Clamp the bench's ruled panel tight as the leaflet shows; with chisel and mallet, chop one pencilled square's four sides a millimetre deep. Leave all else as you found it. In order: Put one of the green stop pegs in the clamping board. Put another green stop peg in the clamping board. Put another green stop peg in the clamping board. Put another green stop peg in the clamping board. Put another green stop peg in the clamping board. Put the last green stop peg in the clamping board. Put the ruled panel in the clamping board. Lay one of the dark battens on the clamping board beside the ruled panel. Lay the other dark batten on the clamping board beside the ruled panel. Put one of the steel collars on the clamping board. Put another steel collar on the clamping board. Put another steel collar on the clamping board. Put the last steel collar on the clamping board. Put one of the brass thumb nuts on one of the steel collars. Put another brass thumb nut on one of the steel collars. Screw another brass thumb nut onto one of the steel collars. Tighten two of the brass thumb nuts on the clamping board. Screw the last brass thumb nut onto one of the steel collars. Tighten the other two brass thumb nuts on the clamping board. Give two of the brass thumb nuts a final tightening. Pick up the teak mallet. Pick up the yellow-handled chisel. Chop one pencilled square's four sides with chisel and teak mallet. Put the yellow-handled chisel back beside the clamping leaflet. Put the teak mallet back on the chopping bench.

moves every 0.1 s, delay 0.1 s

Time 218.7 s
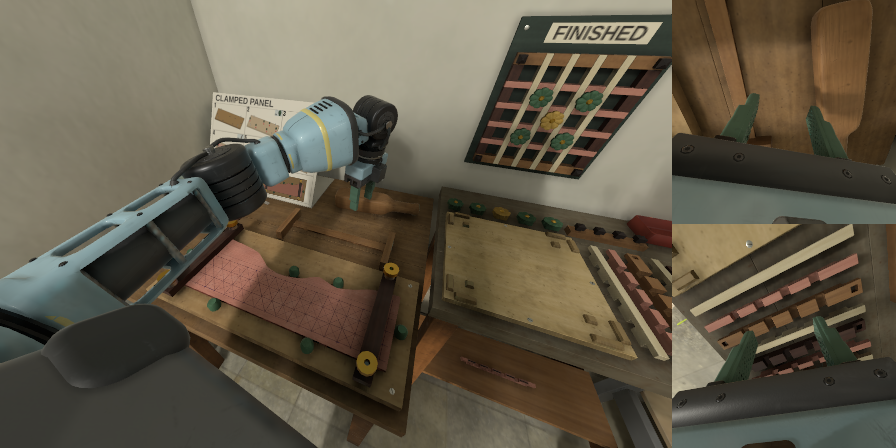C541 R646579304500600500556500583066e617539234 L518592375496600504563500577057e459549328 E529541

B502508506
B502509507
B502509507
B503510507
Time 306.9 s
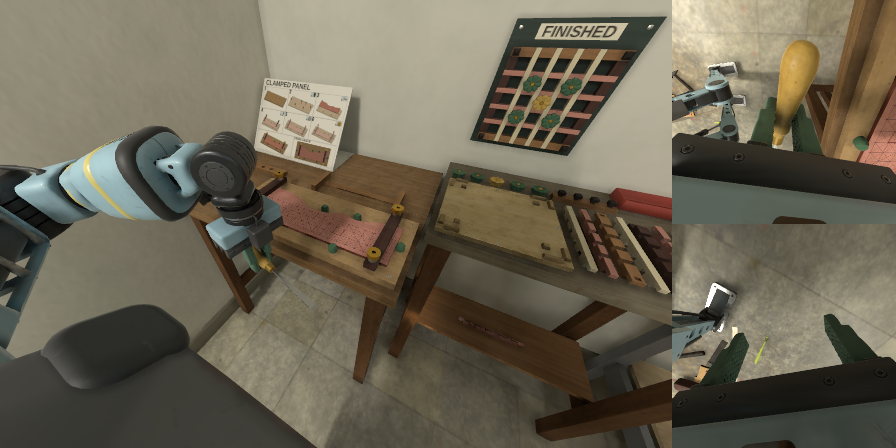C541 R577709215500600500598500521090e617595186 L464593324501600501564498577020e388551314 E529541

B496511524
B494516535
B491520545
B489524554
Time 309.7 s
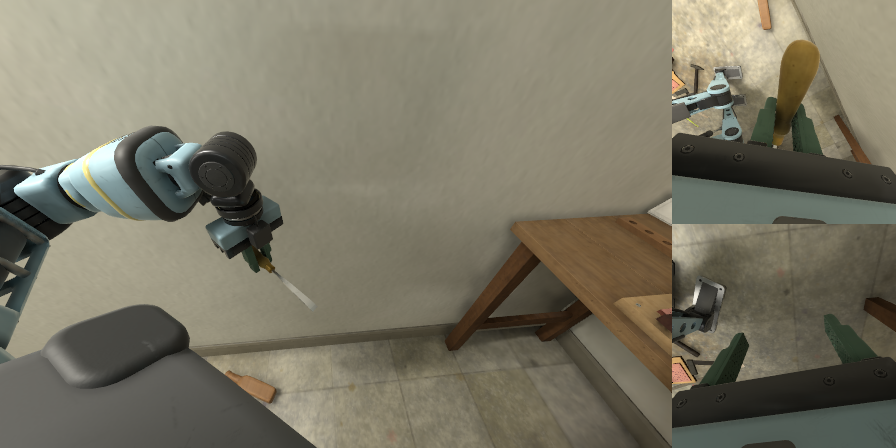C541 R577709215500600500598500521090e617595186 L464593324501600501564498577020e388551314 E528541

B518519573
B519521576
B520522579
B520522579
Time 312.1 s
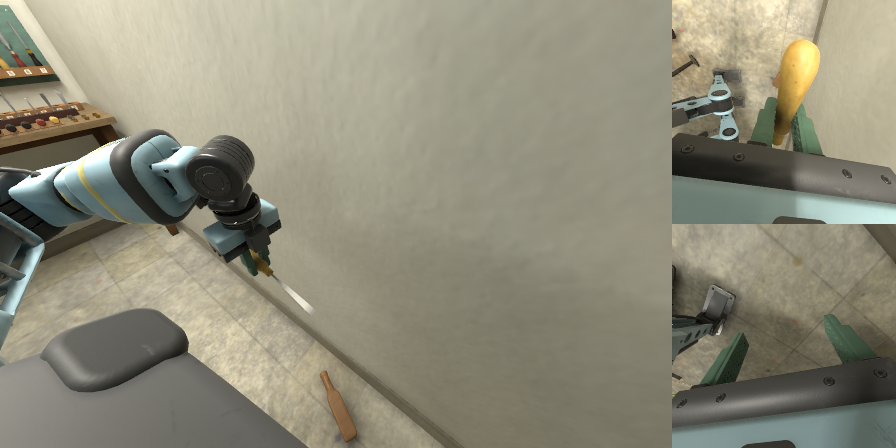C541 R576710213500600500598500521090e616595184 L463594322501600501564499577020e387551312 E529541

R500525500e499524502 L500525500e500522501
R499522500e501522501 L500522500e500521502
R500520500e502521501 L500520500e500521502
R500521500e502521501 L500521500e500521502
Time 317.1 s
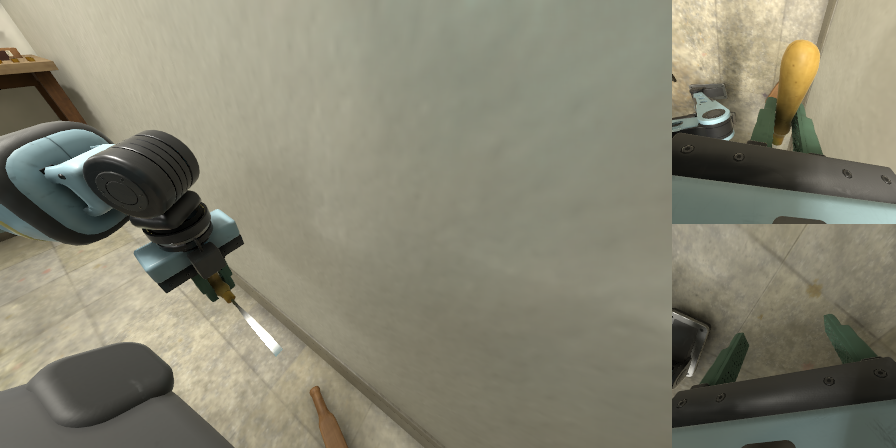C542 R567702196500600500598500521090e613591169 L453586305501600501564498577020e377546302 E529541

hold
B502502500
B502503500
B502503500
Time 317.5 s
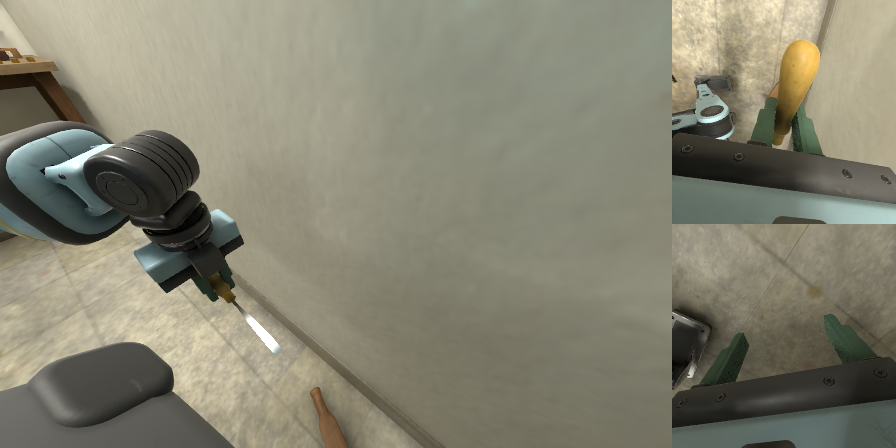C541 R567702196500600500598500521090e612591170 L453586305501600501564498577020e377546302 E529541

B502503501
B502503501
B503504500
B503504500
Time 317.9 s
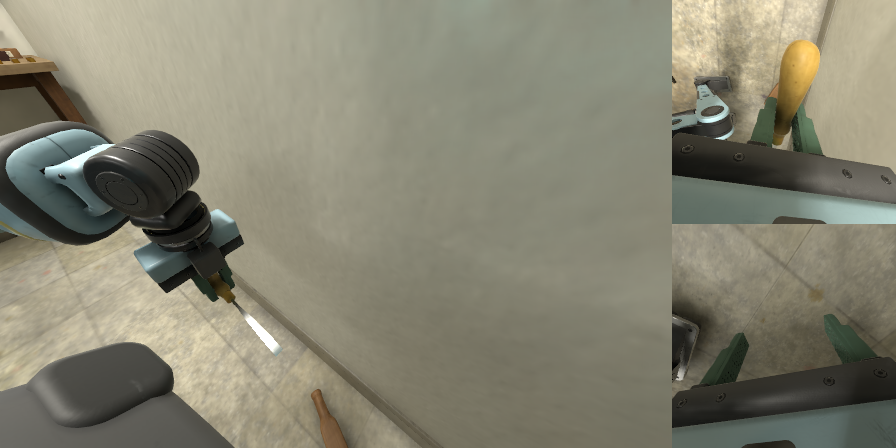C541 R567702196500600500598500521090e613591169 L453586305501600501564498577020e377546302 E529541

B503504500
B503504500
B503504500
B503504501
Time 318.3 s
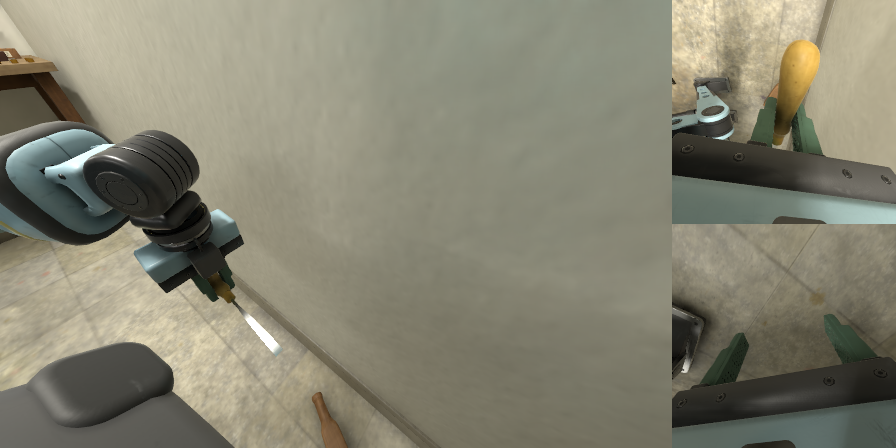C541 R567702196500600500598500521090e613591169 L453586305501600501564498577020e377546301 E529541

B503504501
B503505500
B500499500
hold
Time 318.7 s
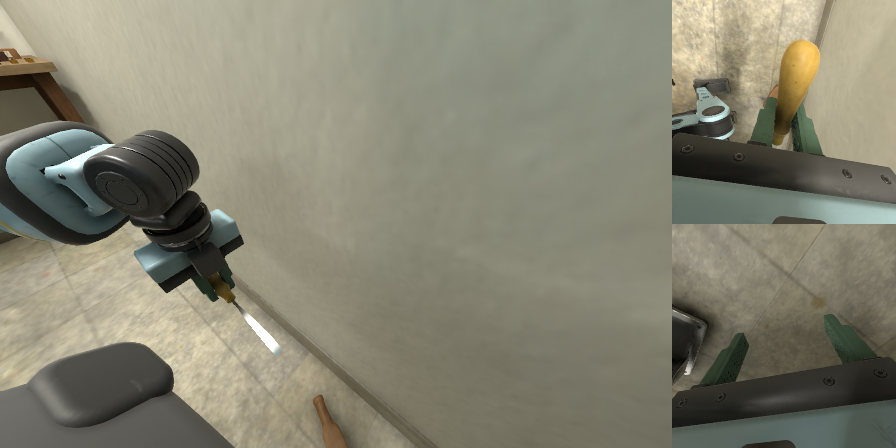C542 R567702196500600500598500521090e613591169 L453586305501600501564499577020e377546301 E529541

hold
hold
hold
hold
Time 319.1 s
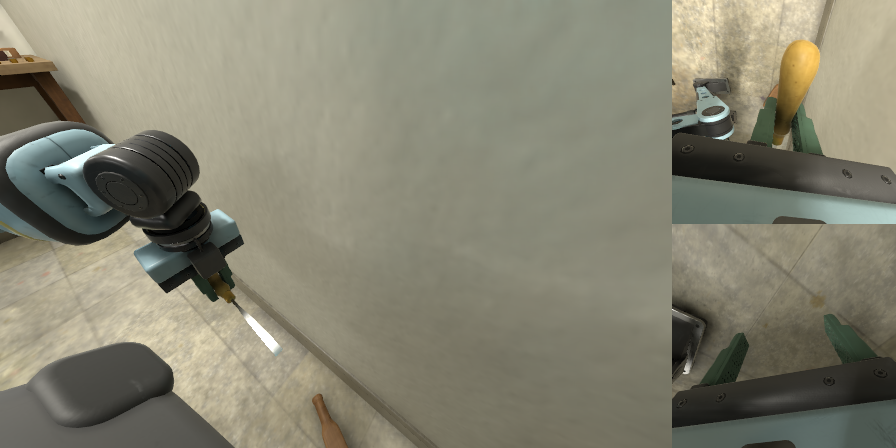C541 R567702196500600500598500521090e613591169 L453586305501600501564498577020e377546302 E529541

hold
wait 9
B499499500
B498497500
B497496500
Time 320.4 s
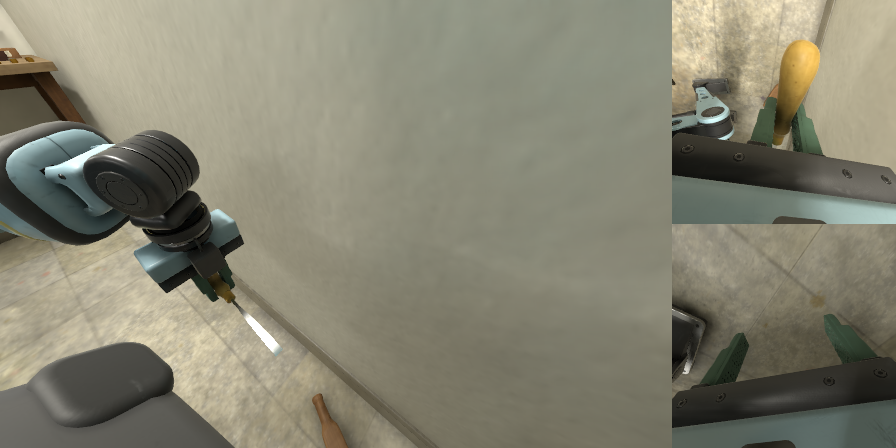C542 R567702196500600500598500521090e612591170 L453586305501600501564499577020e377546302 E529541

B497496500
B500501500
B501506500
B499512500
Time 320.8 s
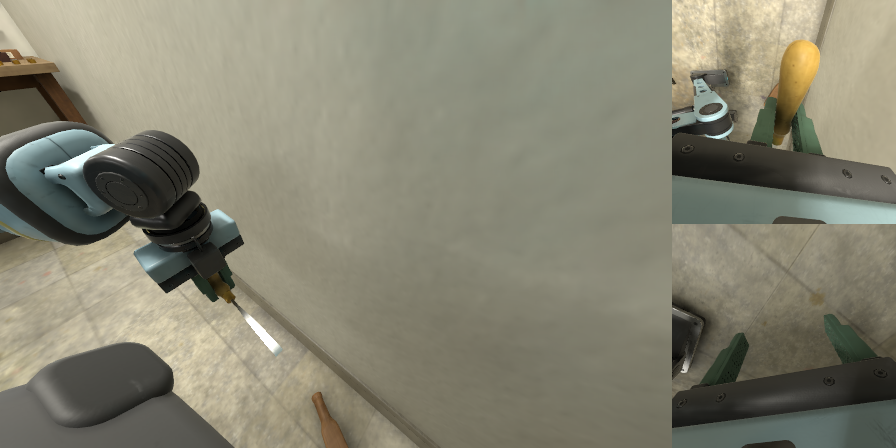C541 R567702196500600500598500521090e613591170 L453586305501600501564498577020e377546302 E528541

B496519500
B493525501
B492529501
B492531501
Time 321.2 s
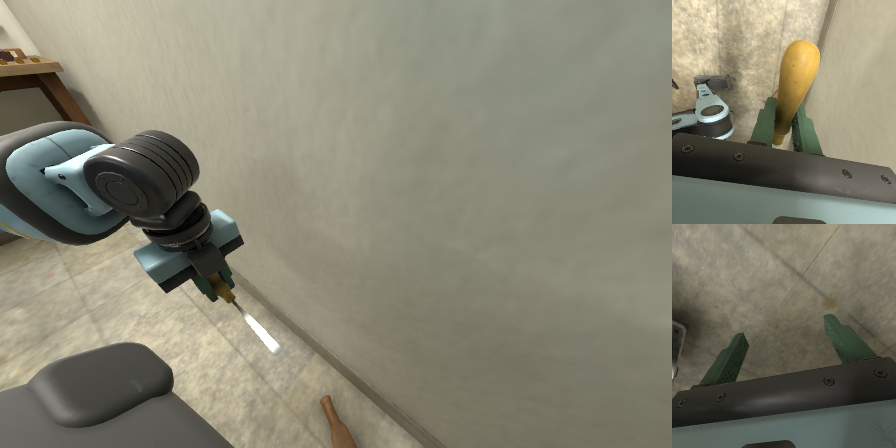C541 R567702196500600500598500521090e614591169 L453586305501600501564499577020e379546301 E529541

B493530500
B494527500
B495521501
B496513501
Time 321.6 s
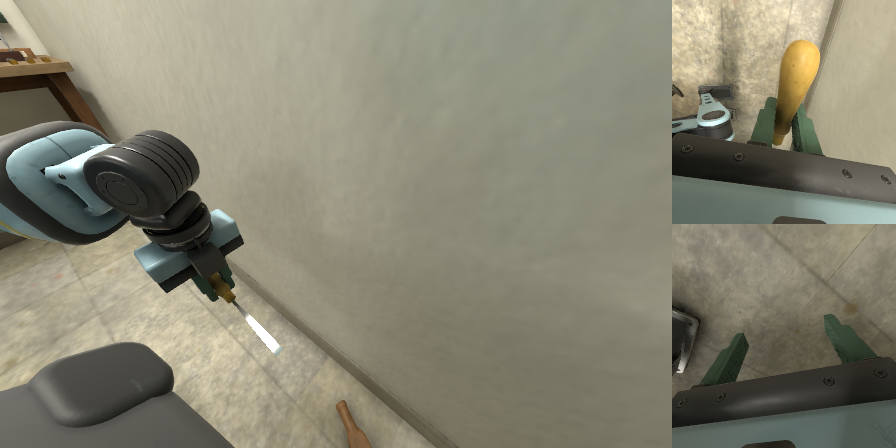C541 R567702196500600500598500521090e614591169 L453586305501600501564498577020e378546301 E529541

B498506500
B501503500
B503506500
B505511501
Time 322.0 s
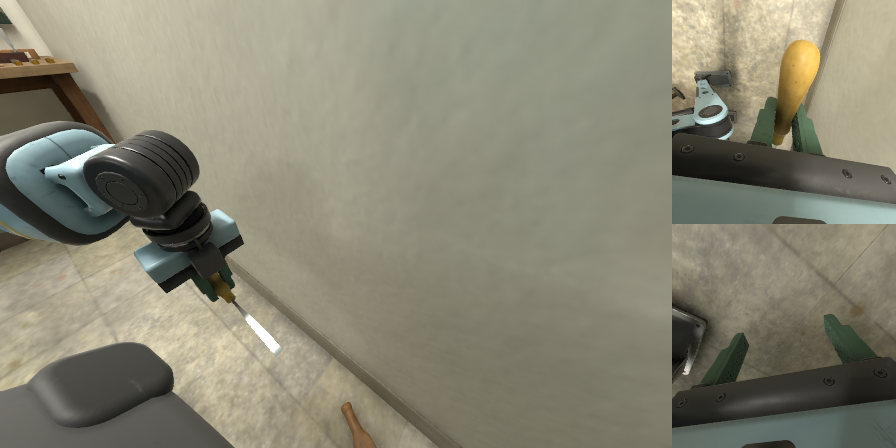C541 R567702196500600500598500521090e612591169 L453586305501600501564498577020e377546302 E529541

B507517501
B509522501
B510526501
B512529501
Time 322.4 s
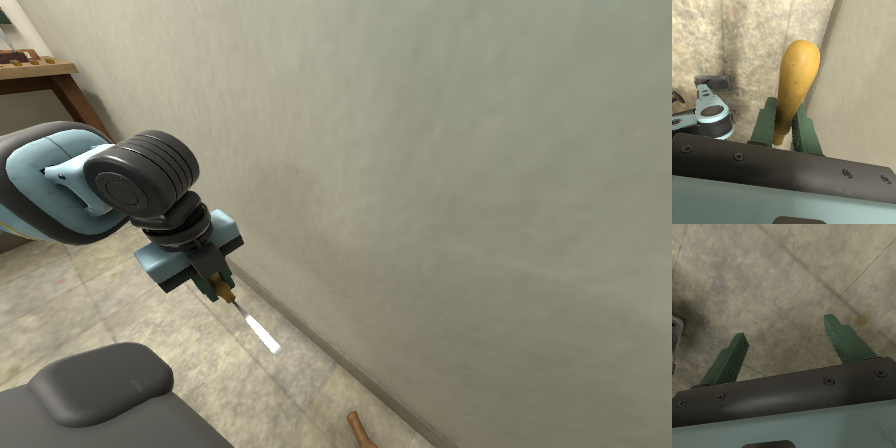C541 R567702196500600500598500521090e613591168 L453586305501600501564498577020e378546301 E529541

B513532501
B514535502
B514536502
B515537502
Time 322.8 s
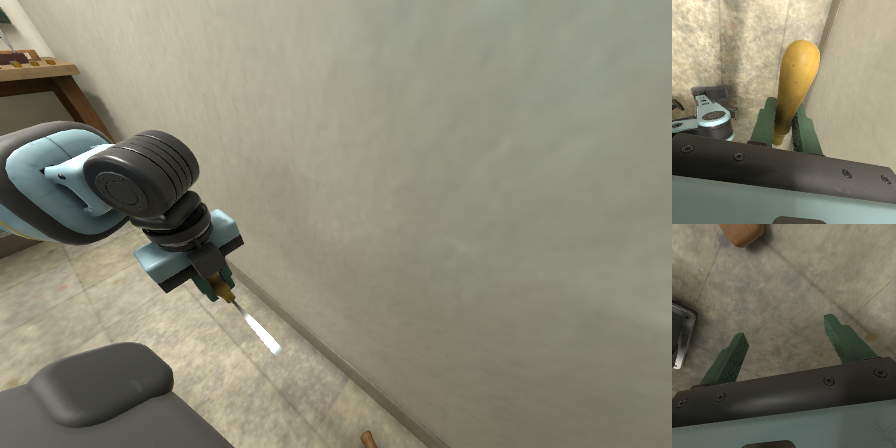C541 R567702196500600500598500521090e614591168 L453586305501600501564498577020e378546300 E529541

B515537501
B515537502
B514536502
B514534502
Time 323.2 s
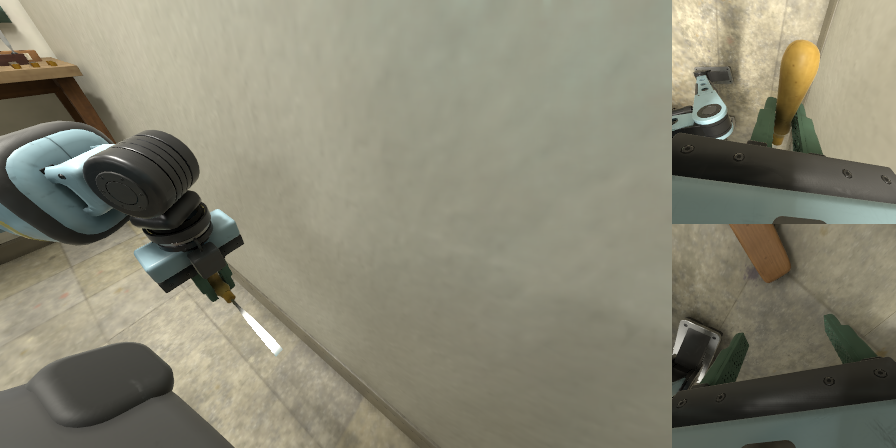C541 R567702196500600500598500521090e612591170 L453586305501600501564498577020e377546302 E529541

B513531501
B511528501
B510525501
B508521501
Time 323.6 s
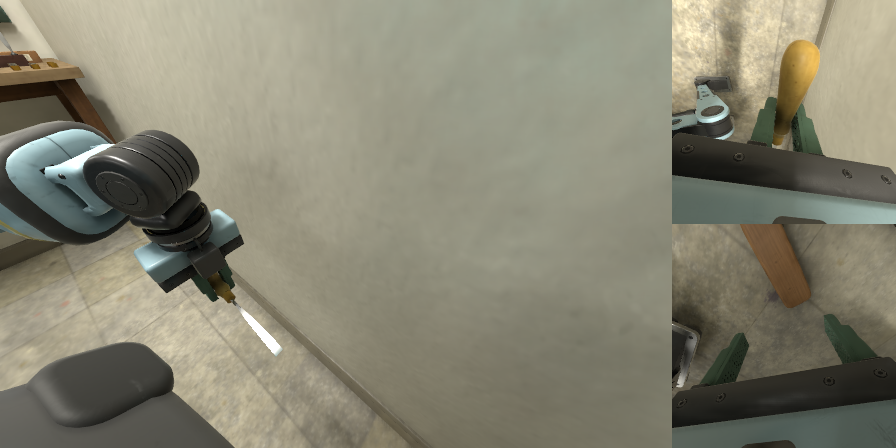C541 R567702196500600500598500521090e613591170 L453586305501600501564498577020e377546302 E529541

B507516501
B505511501
B503507500
hold
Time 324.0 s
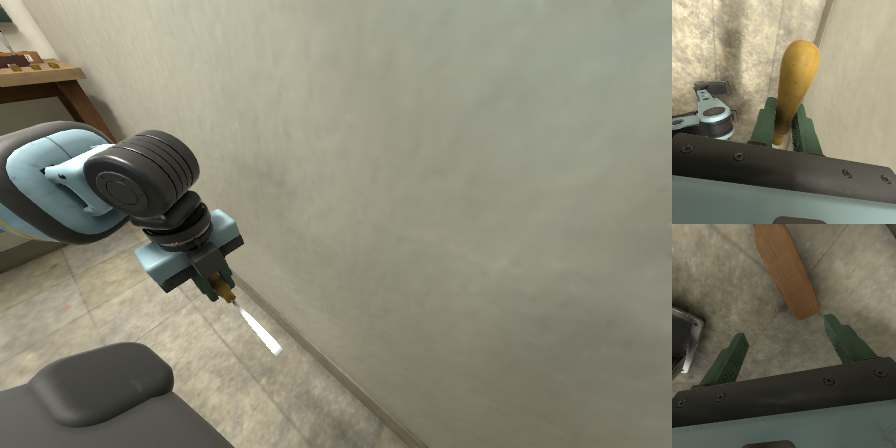C542 R567702196500600500598500521090e612591169 L453586305501600501564499577020e377546302 E529541

hold
hold
R501512507500496500500
R502525516500491500500
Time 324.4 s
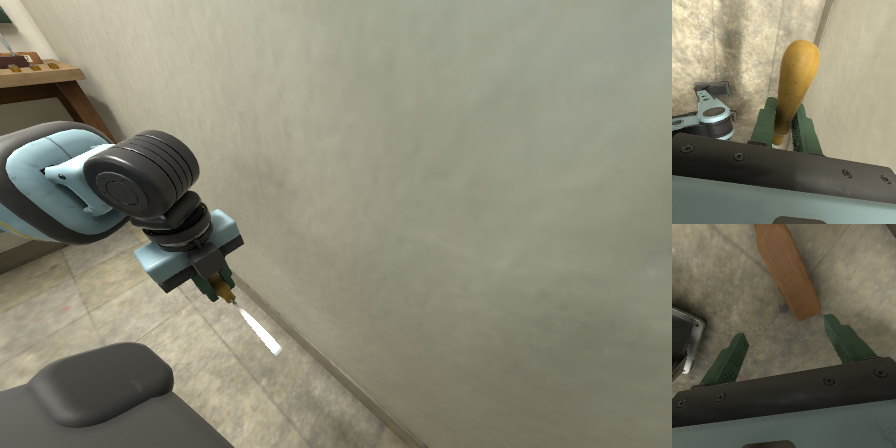C541 R567704197500600500597500523090e612592171 L453586305501600501564498577020e377546302 E529541

R502535522500487500500
R503539524500485500500
R503535522500486500500e483519531
R503527518500490500500e486514526
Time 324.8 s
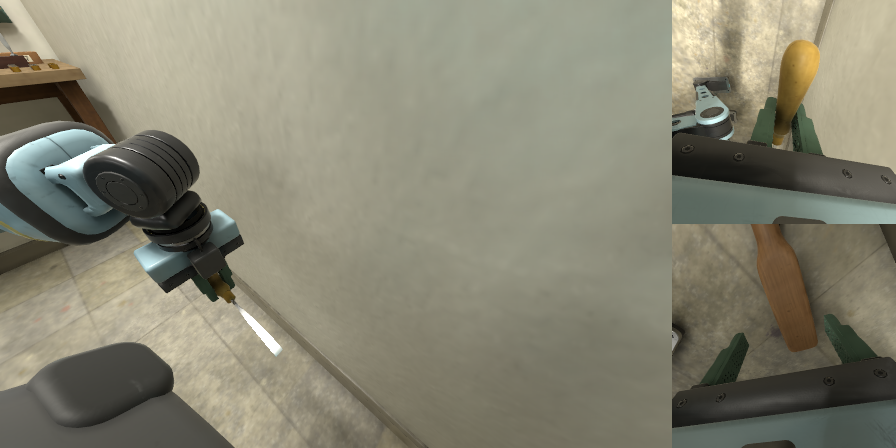C541 R568718206500600500592500540090e607599180 L453586305501600501564498577020e377546302 E529541

R501515509500495500500e492507514
hold
hold
hold
R500500500
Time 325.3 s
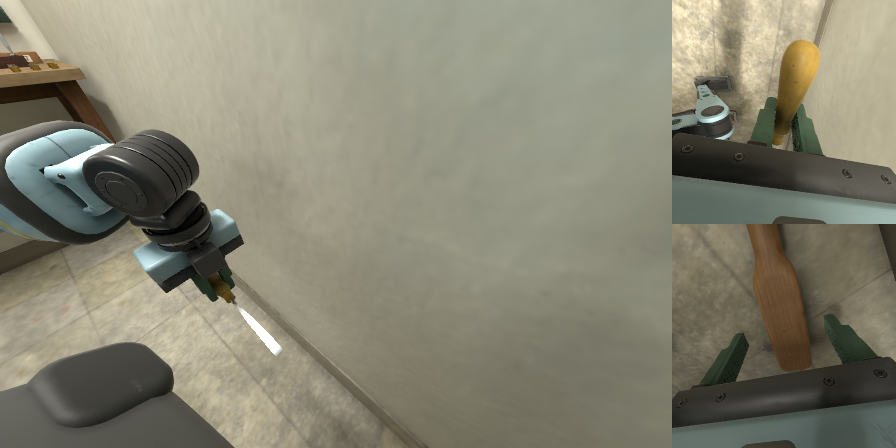C541 R569723209500600500589500546090e603603187 L453586305501600501564498577020e377546302 E529541

hold
R500506501500499500494
R499516502
R498522502
R499521502
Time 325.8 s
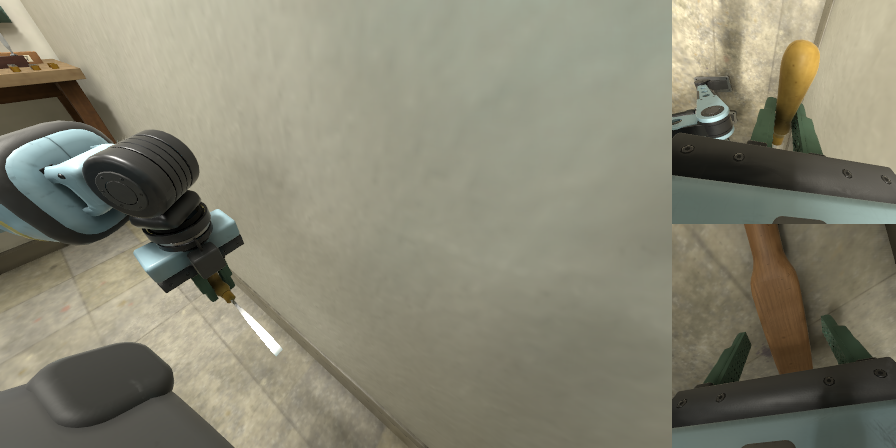C541 R568728210500600500588500547084e601605188 L453586305501600501564498577020e377546302 E529541

R499519500
R500518500
R500518500
R500518500
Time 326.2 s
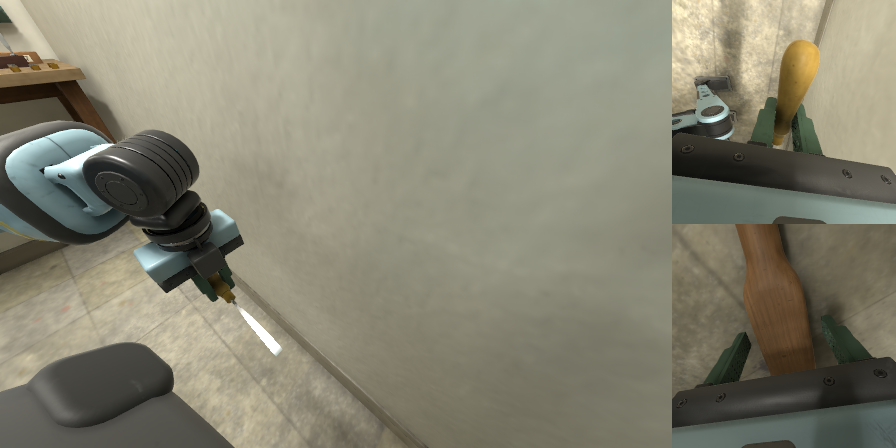C541 R568736210500600500588500547084e594610190 L453586305501600501564498577020e377546302 E529541

R500513500
R500506500
hold
hold
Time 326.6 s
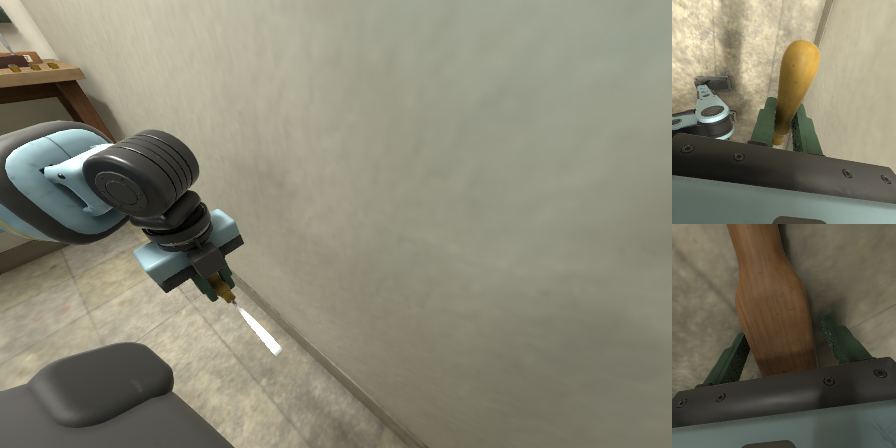C541 R568740210500600500588500547084e588613192 L453586305501600501564498577020e377546302 E529541

R500500500501500500460
R500500500501500500460
R500500500500500500460
R500499500500500500460
R500500500500500500490
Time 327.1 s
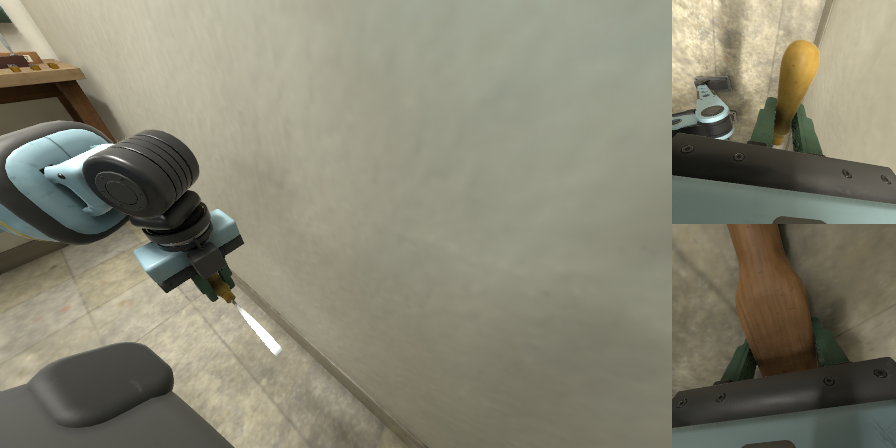C541 R568740210500600500588500547057e588613191 L453586305501600501564498577020e377546302 E529541

R500500500500500500490
R500500500500500500490
hold
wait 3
R500489500
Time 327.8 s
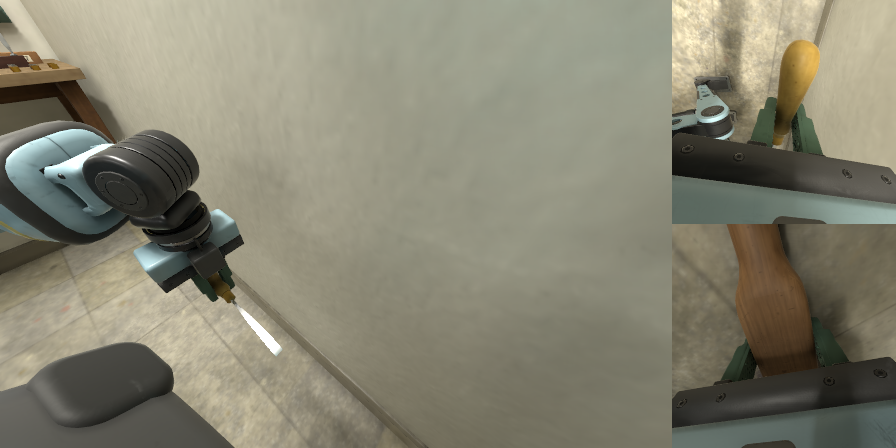C541 R568740210500600501588499547057e588614191 L453586305501600501564498577020e377546302 E529541

R501477500e522485497
R502470500
R500467498
R500461494
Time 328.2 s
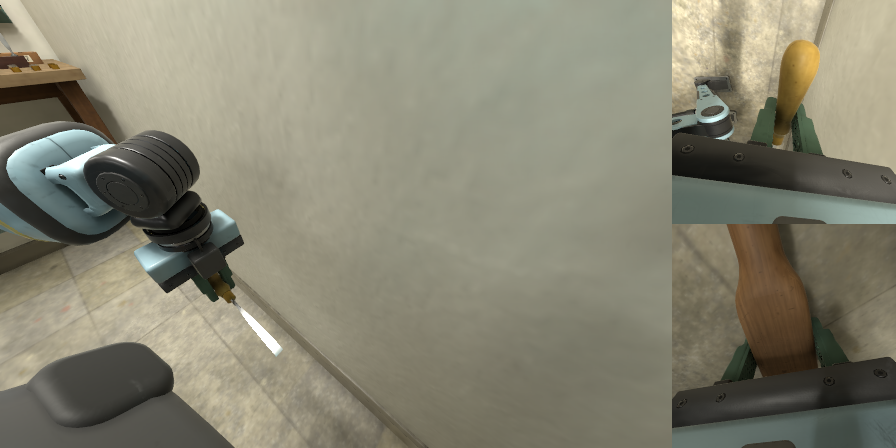C541 R568731210500600500588499547057e596609190 L453586305501600501564498577020e377546302 E529541

R501455492
R501452489
R500452489e526472484
R499452489
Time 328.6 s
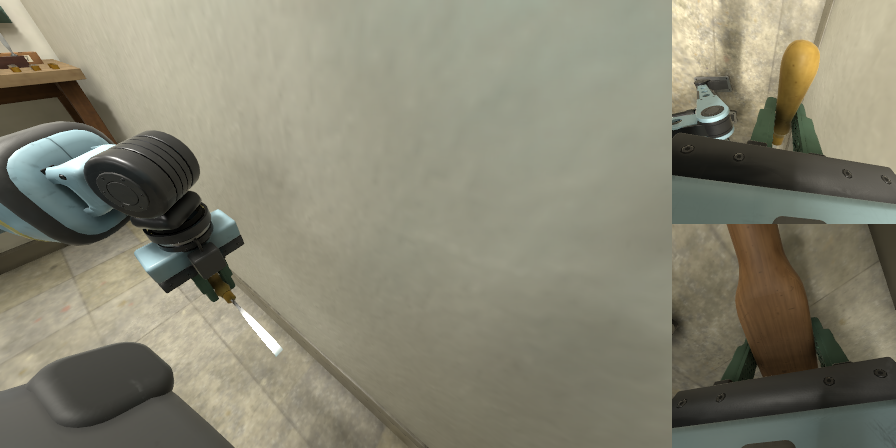C541 R569709205501600501588499547057e611595180 L453586305501600501564499577020e377546302 E529541

R500453489
R500459491
R499468493
R499482496
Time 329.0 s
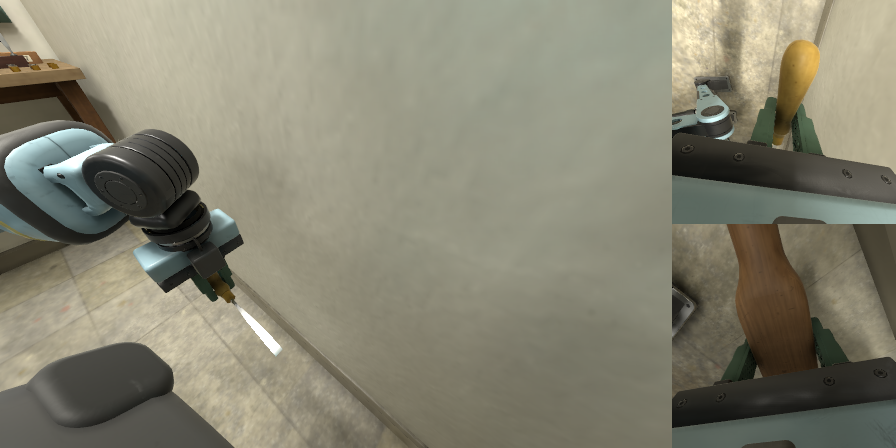C541 R569693201500600500588500547057e616586174 L453586305501600501564498577020e377546302 E529541

R500494498
R500499500
hold
hold
R500496500e499497498 L500497500e500499500
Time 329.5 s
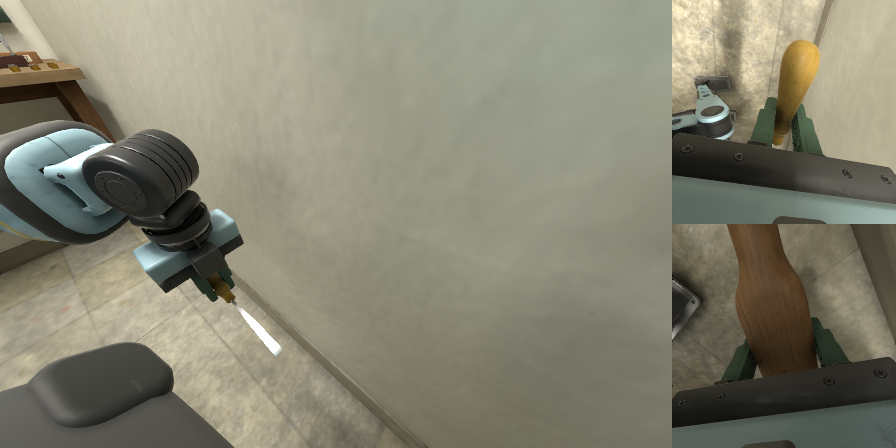C541 R569690201500600500588500547057e618583171 L453586305501600501564498577020e377546302 E529541

R500492500e497494492 L500492500e500497499
R500487500e495490487 L499488499e501493499
R501483501e494486486 L499484499e501489498
R501478501e494481487 L500479500e501485498
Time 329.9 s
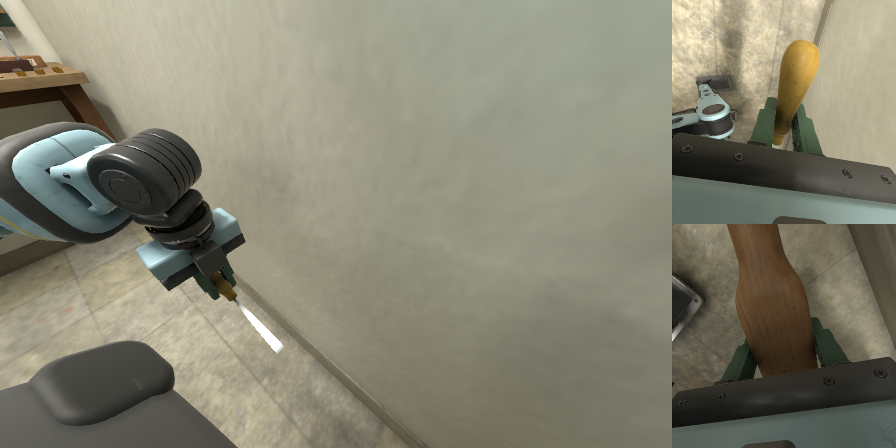C541 R569691202500600500588500547057e617585169 L454586306501600501564498577020e378548303 E529541

R501474500e495478487 L500475500501500500500e502483498
R500472500e495477487 L500473500e502483498
R500474501501500500500e495478489 L500474500e502482498
R500477501e495479492 L500477500e501482497
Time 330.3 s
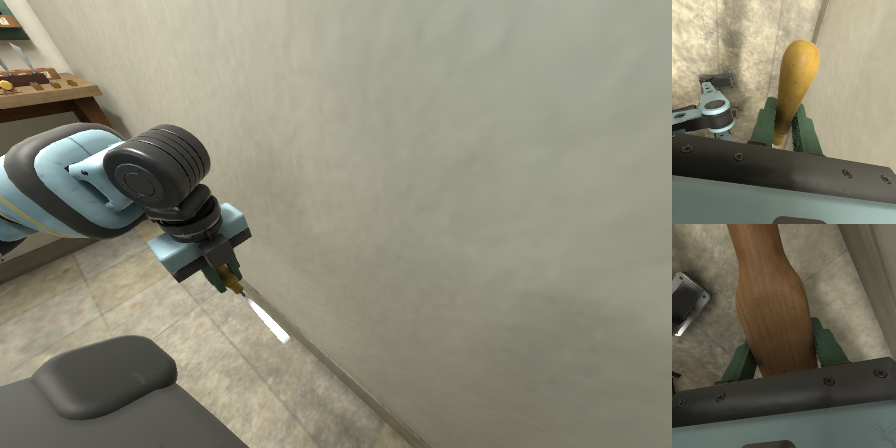C541 R571690206500600500588500547057e617587167 L456586309501600502564498577020e380552305 E529541

R500479500e495479493 L500479500e500482497
R500478501e495479494 L500479500e500481496
R500477500e495479494 L500479500e500480496
R500478500e495479494 L500480500e500481496
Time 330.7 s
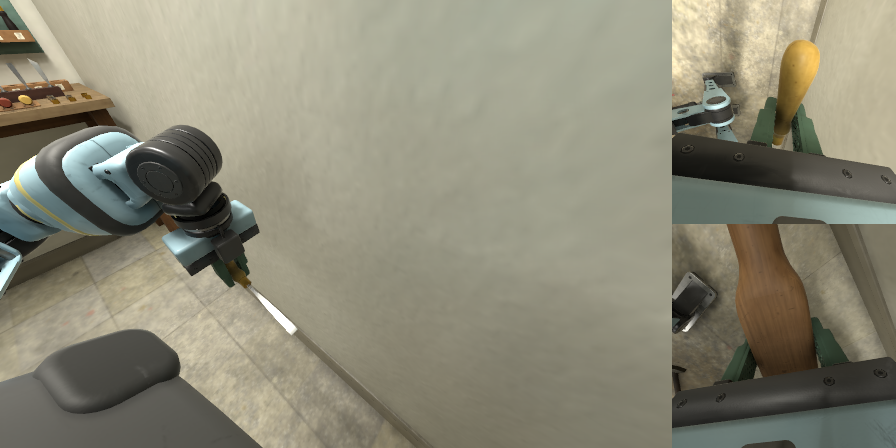C541 R573692209500600501588499547057e616589168 L457587312501600502564498577020e383555307 E529541

R500478499e495479494 L500479500e500481496
R500477500e495479494 L500478500e501481497
R500477500e496479494 L500478500e501481497
R500479500e496480495 L500480501e500482497
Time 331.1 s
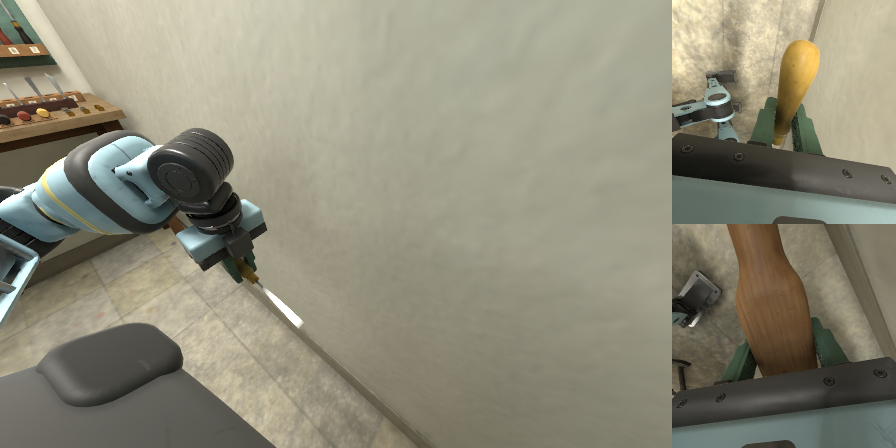C541 R575694213500600501588499547057e616591168 L459589316501600502564498577020e385558309 E529541

R500479501e496481495 L500480500e501482497
R499478500e496481495 L500479500e501482498
R500479500e496481495 L500480500e501483497
R500478500e496480495 L500480500e501483498
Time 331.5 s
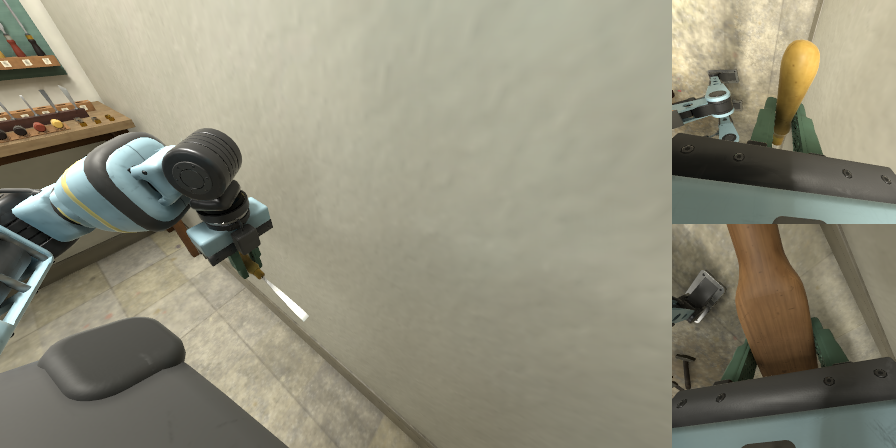C541 R577695215500600501588499547057e616593169 L461590319501600502564498577020e387560311 E529541

R500477500e497480495 L500478500e502482498
R500479500e497481495 L500479501e501483498
R500479499e496482494 L500480501e501483498
R500478500e496482494 L501480500e502484498
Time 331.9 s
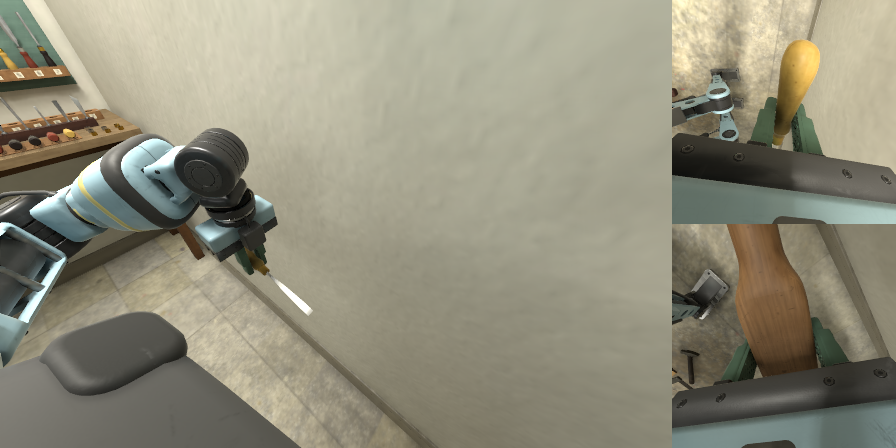C541 R578696218500600501588499547057e615594170 L462591322501600502564498577020e389562313 E529541

R500477500e496481494 L501479499e502484499
R500479499e496482494 L500480500e501484498
R499483499e495485495 L499484500e500485497
R499488499499500500500e494490495 L500489500e501490498
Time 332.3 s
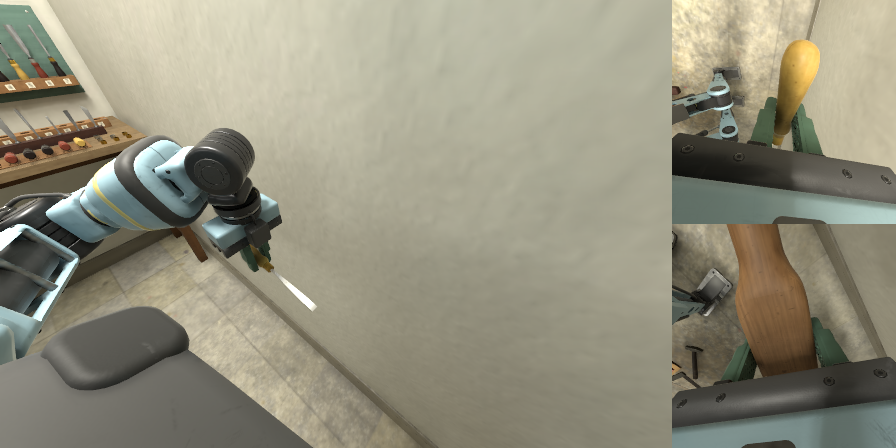C541 R579696220500600501588499547057e615596169 L464592324501600502564498577020e391564314 E529541

R499492499e495496495 L500494500499500500500e502497499
Re497500496
R500498500
hold
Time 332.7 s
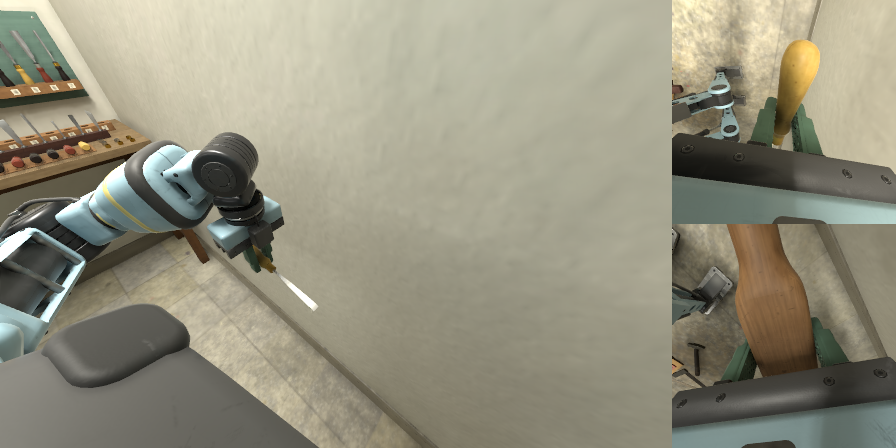C541 R579698220500600500588500547057e613597168 L464593324501600501564499577020e392565314 E529541

hold
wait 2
B499498500
B498494499
B497489498
